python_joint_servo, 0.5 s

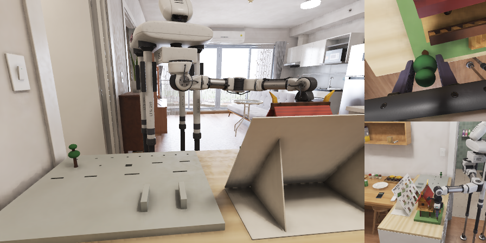R joints -91 85 87 81 -85 -92 25, 621 451 91, 0 0 -100, -26 -96 0, 39. Torso joints 682. Base. Camera 1195 -348 344, -91 34 -23, 35 94 -1
arm.servo_j([-1.580, 1.492, 1.527, 1.421, -1.489, -1.605, 0.429])
arm.gripper.move(0.039)
torso.move(0.682)
base.move(0.000, 0.000, 0.000)

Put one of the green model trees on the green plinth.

arm.servo_j([-1.579, 1.480, 1.545, 1.417, -1.480, -1.585, 0.423])
arm.gripper.move(0.033)
